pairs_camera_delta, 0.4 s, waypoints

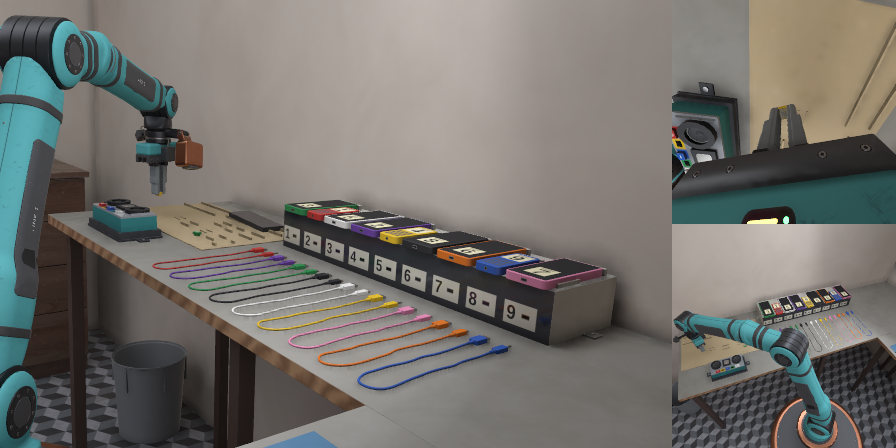R -460 -90 1765, -5 98 20, 51 -15 85, 11. Camera 360, 5 -98 -20

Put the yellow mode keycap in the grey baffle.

position x=-59 y=-3 z=-143 rotation rx=-1.3 ry=+16.3 rz=+3.4 grip=-11
